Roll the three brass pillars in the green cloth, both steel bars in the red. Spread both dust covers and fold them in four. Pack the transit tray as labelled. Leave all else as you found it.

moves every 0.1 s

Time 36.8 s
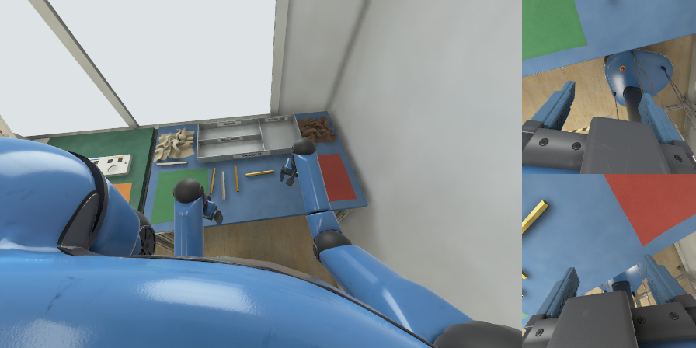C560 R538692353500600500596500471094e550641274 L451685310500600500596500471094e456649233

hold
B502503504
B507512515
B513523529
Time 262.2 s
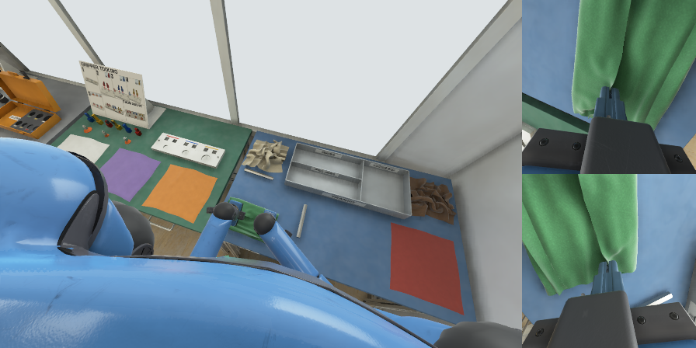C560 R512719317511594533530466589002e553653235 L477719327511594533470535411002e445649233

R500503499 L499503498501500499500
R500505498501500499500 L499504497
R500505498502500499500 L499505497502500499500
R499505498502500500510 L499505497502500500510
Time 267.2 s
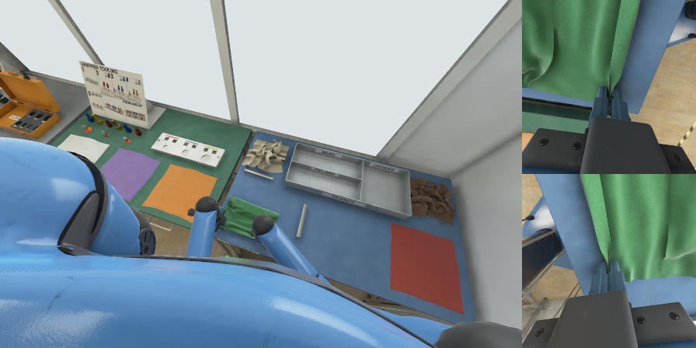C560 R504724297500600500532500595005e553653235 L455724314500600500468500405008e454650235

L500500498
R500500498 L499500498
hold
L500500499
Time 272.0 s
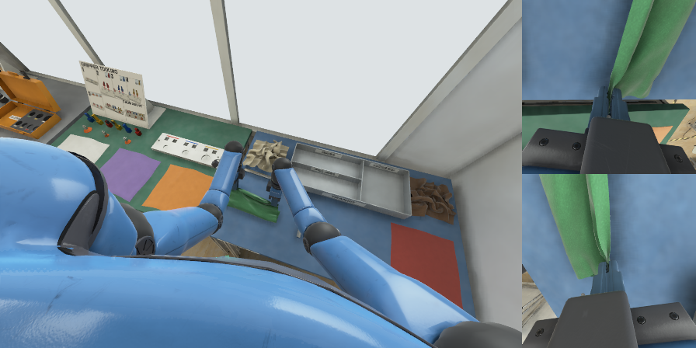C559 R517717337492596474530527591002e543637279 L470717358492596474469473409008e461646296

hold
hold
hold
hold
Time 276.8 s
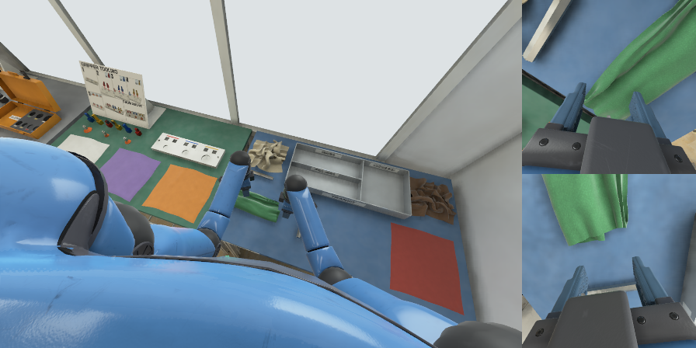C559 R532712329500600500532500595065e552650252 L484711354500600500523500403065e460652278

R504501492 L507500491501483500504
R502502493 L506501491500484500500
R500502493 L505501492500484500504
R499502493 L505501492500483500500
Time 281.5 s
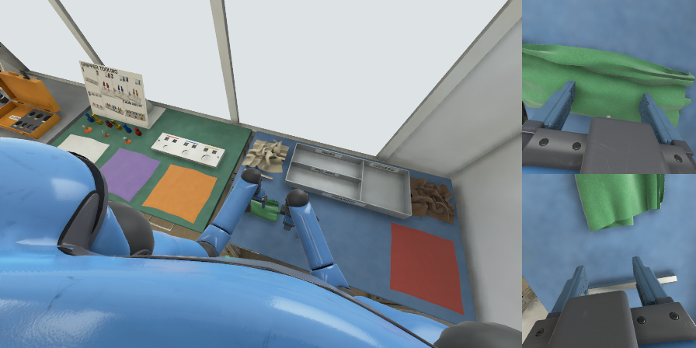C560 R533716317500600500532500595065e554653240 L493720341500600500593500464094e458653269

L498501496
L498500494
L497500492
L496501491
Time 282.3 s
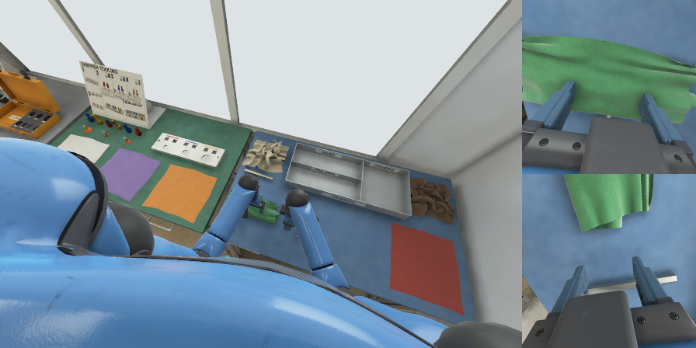C559 R533716317500600500532500595065e554653240 L491720334500600501593500464094e455653263

L496502490
L496502490
L496502490
L496502490
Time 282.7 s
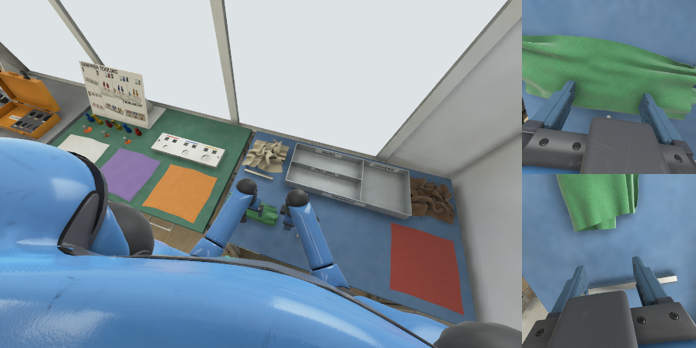C559 R533716317500600500532500595065e554653240 L489720330500600501593500464094e453653259

L496502490
L496502490
L497502491
L497502491
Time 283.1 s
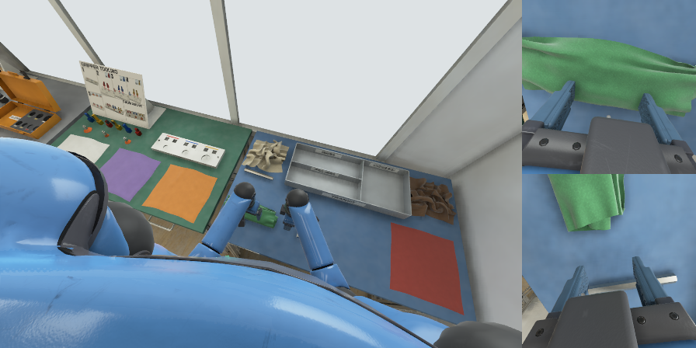C559 R533716317500600500532500595065e554653240 L488720326500600501593500464094e451653255

L497502492
L498502494
L499502497
hold
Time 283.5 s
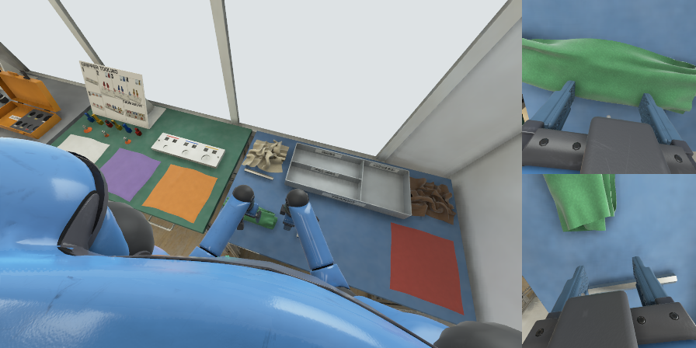C559 R533716317500600500532500595065e554653240 L487720324500600501593500464094e450653253

hold
L500502499
hold
hold
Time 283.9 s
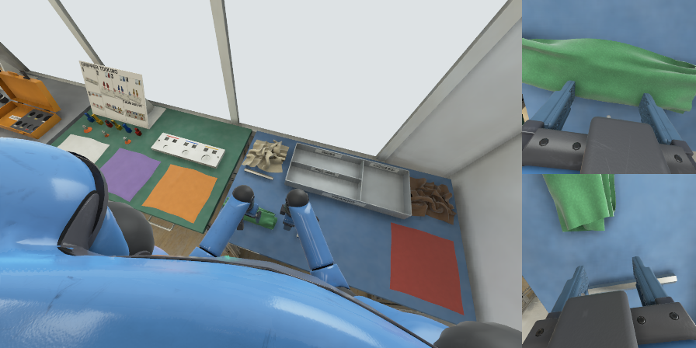C559 R533716317500600500532500595065e554653240 L487720323500600501593500464094e450653252

hold
L500502500
hold
hold
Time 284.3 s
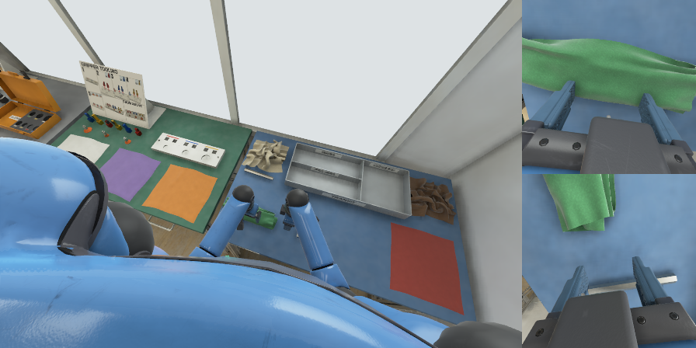C559 R533716317500600500532500595065e554653240 L487720324500600501593500464094e450653252

L500498500
L500496501
L502494504
L503492508
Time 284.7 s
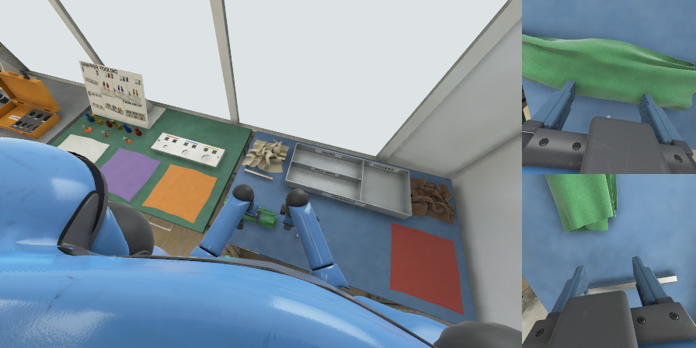C560 R533716317500600500532500595065e554653240 L487719324500600500593500464094e451653253

L505493513
L507497516
L506503515
L503506511
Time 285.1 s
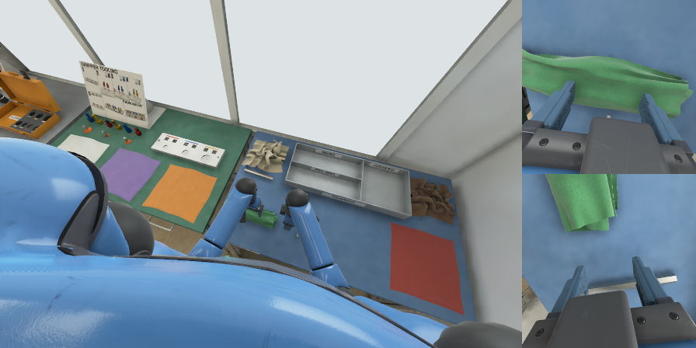C560 R533716317500600500532500595065e554653240 L489718330500600500593500464094e453653259

L502506505
L501504501
L500502500
hold
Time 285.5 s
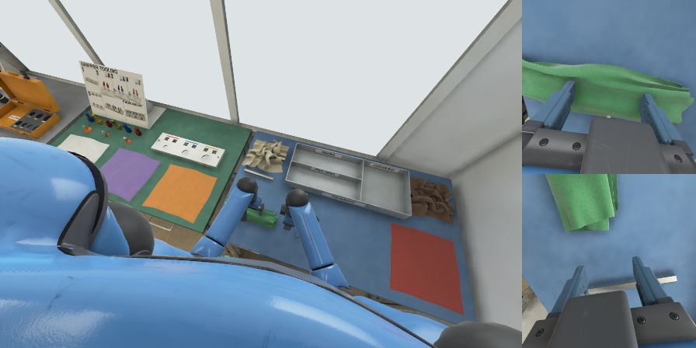C560 R533716317500600500532500595065e554653240 L490720332500600500593500464094e454653260

hold
hold
L500501500
hold
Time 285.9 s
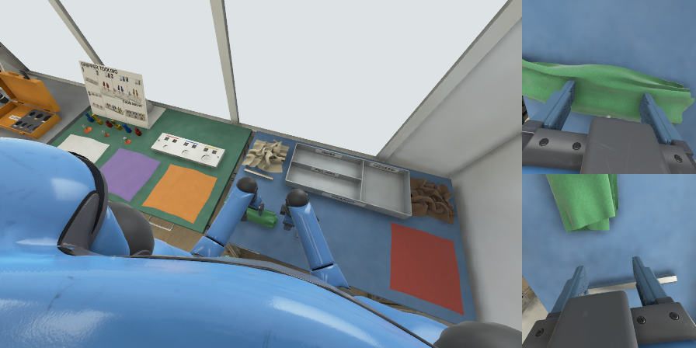C560 R533716317500600500532500595065e554653240 L490720332500600500593500464094e454653260

L500502500
hold
hold
L500501499
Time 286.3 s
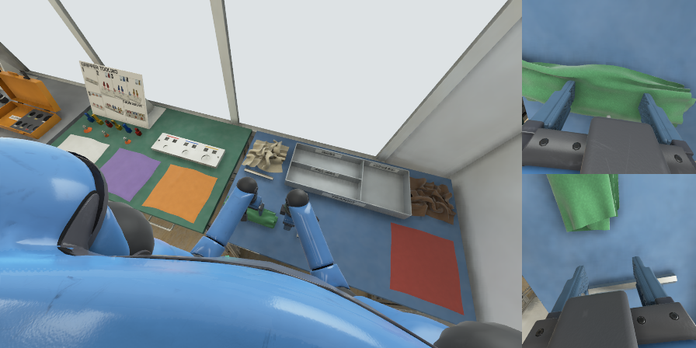C559 R533716317500600500532500595065e554653240 L490720332500600501593500464094e454654260

L500502499
hold
hold
hold
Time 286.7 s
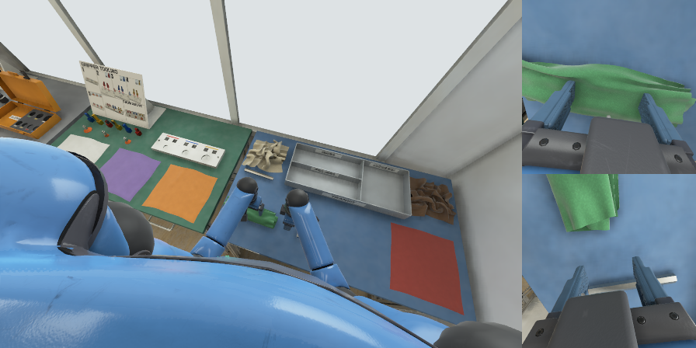C559 R533716317500600500532500595065e554653240 L490720332500600501593500464094e454653260

L499501499
L499501497
L498502495
L497502492
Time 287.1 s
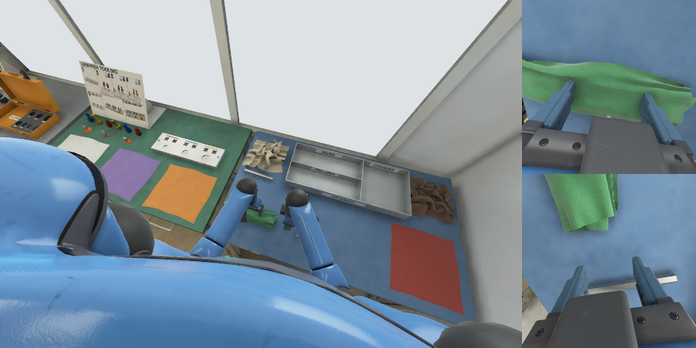C560 R533716317500600500532500595065e554653240 L489720331500600501593500464094e454653259

L496502490
L496502490
L496502490
L496502490
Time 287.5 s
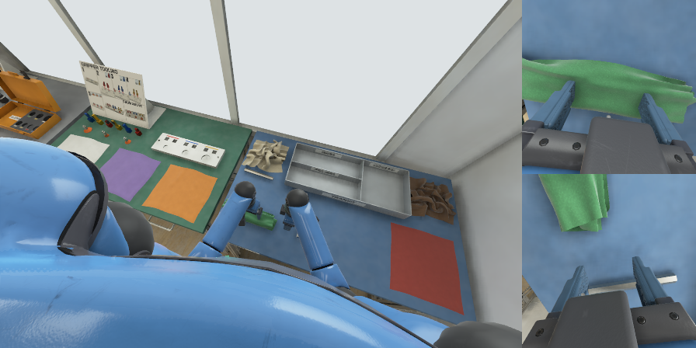C559 R533716317500600500532500595065e554653240 L488720327500600501593500464094e452653256

L496502490
L496502489
L496502489
L496502490
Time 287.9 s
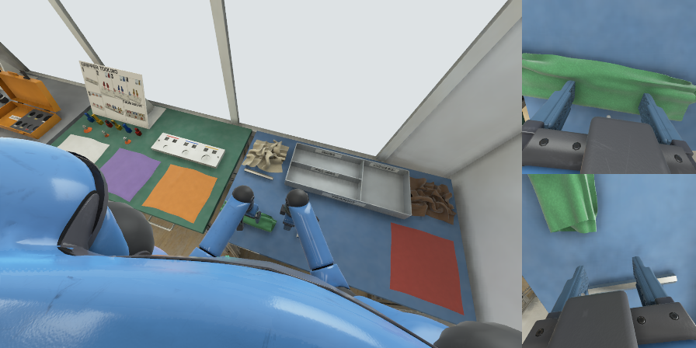C559 R533716317500600500532500595065e554653240 L486720323500600501593500464094e450653252

L496502490
L496502490
L497502490
L497501490
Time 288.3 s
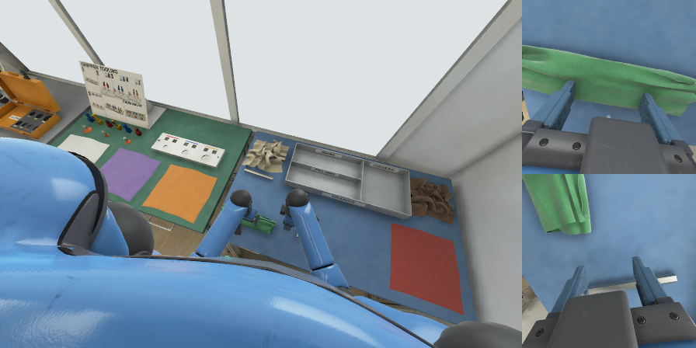C559 R533716317500600500532500595065e554653240 L485720319500600501593500464094e448652248

L496502490
L496502491
L497501492
L498502495
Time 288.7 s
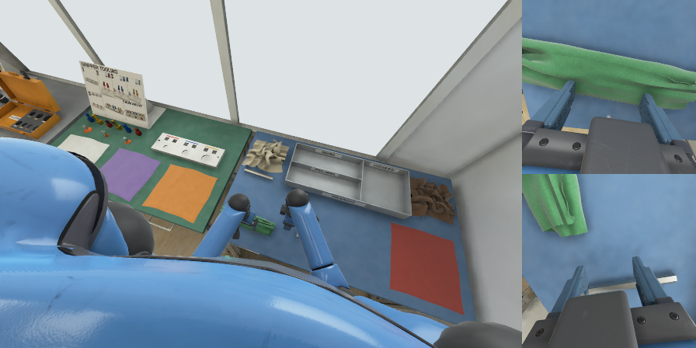C559 R533716317500600500532500595065e554653240 L483720315500600501593500464094e446652245

hold
hold
L500502499
hold
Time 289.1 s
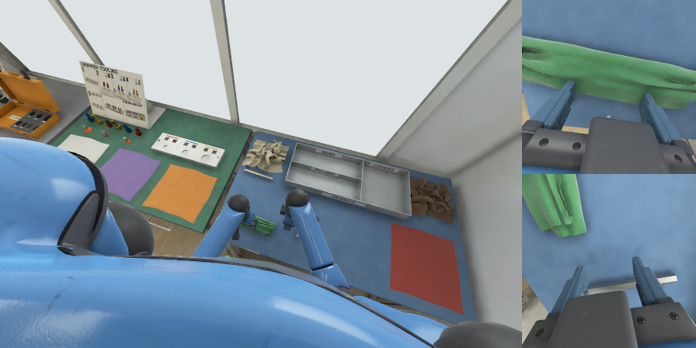C559 R533716317500600500532500595065e554653240 L483720315500600501593500464094e446652244

hold
hold
hold
hold
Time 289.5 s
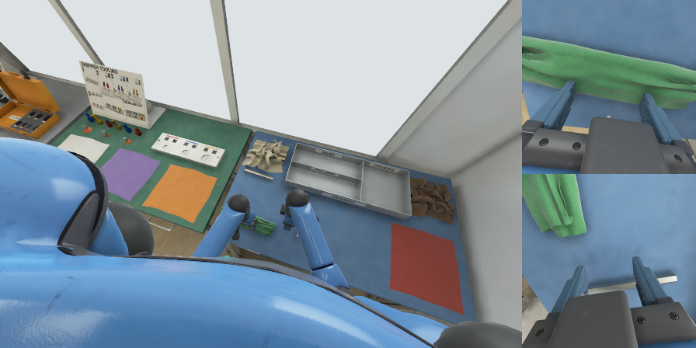C559 R533716317500600500532500595065e554653240 L483720315500600501593500464094e446652244

hold
hold
hold
hold
